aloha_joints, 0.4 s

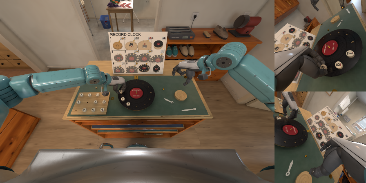R joints 49 57 -40 119 62 -73 18, 472 -234 176, 1 0 -100, 86 51 1, 47, tips 15 5 124, 15 89 124, 6 43 74. L joints 75 44 -92 107 58 -44 23, 469 106 68, 0 0 -100, -65 76 0, 15, tips 16 -29 125, 24 -58 126, 7 -59 126. Torso joints 366. Base. Head 0 55. Camera 121 0 551, 57 0 -82, 0 -100 0
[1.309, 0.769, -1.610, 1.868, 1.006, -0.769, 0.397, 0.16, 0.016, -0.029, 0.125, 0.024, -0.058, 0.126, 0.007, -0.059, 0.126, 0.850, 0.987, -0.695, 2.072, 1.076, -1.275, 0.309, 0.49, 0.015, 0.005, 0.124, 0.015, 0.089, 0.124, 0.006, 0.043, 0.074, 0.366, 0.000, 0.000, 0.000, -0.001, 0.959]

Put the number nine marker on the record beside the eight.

[1.300, 0.754, -1.607, 1.860, 0.979, -0.788, 0.438, 0.00, 0.016, -0.035, 0.123, 0.023, -0.054, 0.125, 0.006, -0.058, 0.125, 0.850, 0.987, -0.695, 2.071, 1.076, -1.274, 0.309, 0.49, 0.015, 0.005, 0.124, 0.015, 0.089, 0.124, 0.006, 0.044, 0.075, 0.366, 0.000, 0.000, 0.000, -0.004, 0.960]
